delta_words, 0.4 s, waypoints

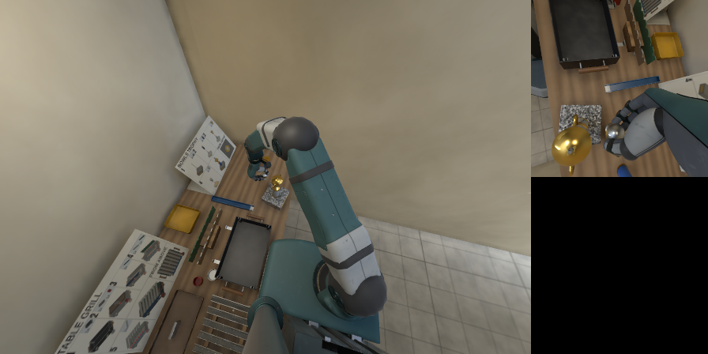R -9 774 485, 57 80 21, -74 60 -29, 23, tips 15 27 124, 21 66 125, 4 65 125. Camera 1026, 0 85 52, 100 0 0

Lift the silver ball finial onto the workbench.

R left 20 down 50 away 5 tipaway 1 cw 34 close 15t501520494i499487496m501494498
